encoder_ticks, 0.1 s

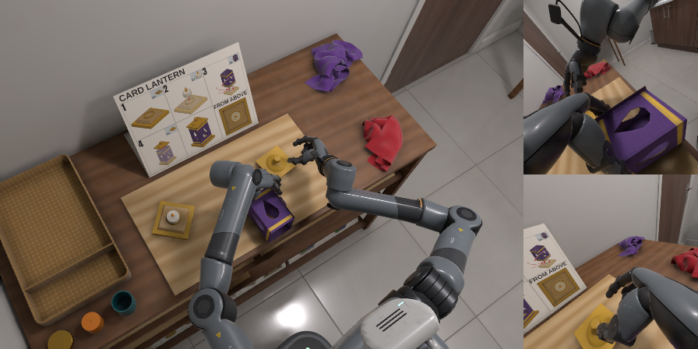R joints 7 69 -23 120 18 -61 135, 612 -342 968, 62 40 -67, 43 -89 -13, 29, tips 16 15 123, 26 77 125, 6 44 75, -13 40 67. L joints 76 9 -55 57 95 -73 -40, 567 -170 941, -14 2 -99, 12 99 1, 96, tips 17 11 122, 29 -104 124, 6 -106 125, -13 -40 66. Torso joints 647. Camera 188 289 2239, 30 -35 -89, -65 -76 8
2130,2829,1791,3413,2248,1353,3584,29,16,15,123,26,77,125,6,44,75,-13,40,67,2908,2150,1420,2701,3132,1216,1592,96,17,11,122,29,-104,124,6,-106,125,-13,-40,66,647

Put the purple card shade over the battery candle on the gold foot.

2131,2829,1791,3413,2248,1354,3584,29,16,15,123,26,77,125,6,44,75,-13,40,67,2903,2147,1417,2698,3129,1221,1588,80,16,2,124,28,-93,124,6,-95,124,-13,-41,66,647
